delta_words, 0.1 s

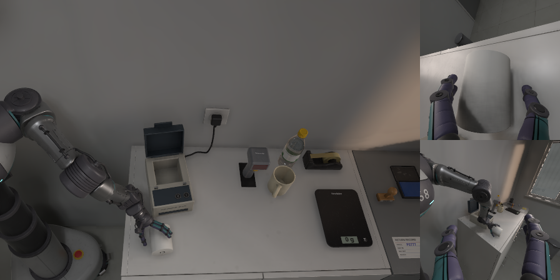R -399 795 223, 78 7 63, 62 -28 -73, 83, tips 0 -50 96, 8 49 97, -8 49 97. L -32 1116 378, 57 65 -50, -80 57 -16, 83, tips 0 48 96, 8 -47 97, -8 -48 96. Camera 1159, 10 82 57, 99 -12 0

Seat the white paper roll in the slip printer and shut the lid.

R right 0 L right 0t500499500i500499500m500500500
